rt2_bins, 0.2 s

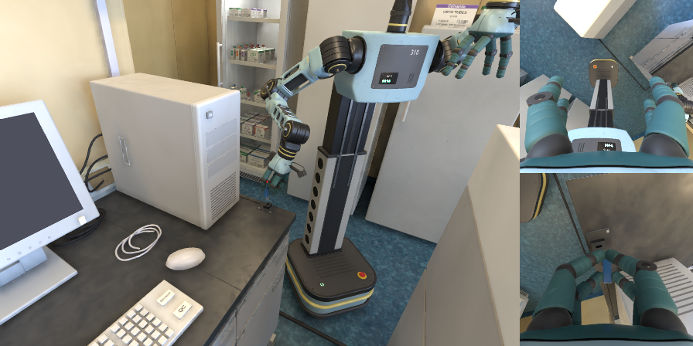R 193 -473 85, -4 -30 -95, 60 -77 22, 0, tips 19 -8 130, 19 6 130, -19 15 132, -19 -12 131. L 410 -40 513, 0 0 -100, 0 -100 0, 112, tips 19 66 131, 19 -66 131, -19 -66 131, -19 66 131. Camera 949 -759 612, -82 27 -50, 28 96 5

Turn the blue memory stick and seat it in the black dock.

0 127 129 124 128 128 130 255 128 128 128 128 128 128 128 128 128 128 128 128 128 128 128 128 128 128 0 128 128 128 128 128 128 128 128 128 128 128 128
